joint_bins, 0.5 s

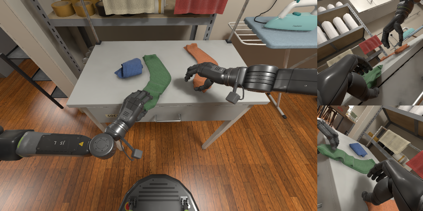R joints 126 58 -133 116 -134 3 -131, 527 -143 874, 30 34 -89, 58 67 45, 40, tips 15 19 125, 21 74 125, 4 75 125, -13 75 122, -27 77 109. L joints 68 50 -102 134 -45 -60 101, 450 46 830, 69 -39 -60, -52 30 -80, 50, tips 15 -15 124, 21 -79 125, 4 -79 125, -13 -80 122, -27 -82 110. Torso joints 181. Base. Head 0 46. Camera 154 -1 1251, 57 0 -82, 0 -100 0

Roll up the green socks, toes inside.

128 128 128 128 128 128 128 107 128 128 128 128 128 128 128 128 128 128 128 128 128 128 128 135 128 124 132 134 125 127 131 128 128 128 128 128 128 128 128 128 128 128 128 128 128 128 128 128 128 128 128 128
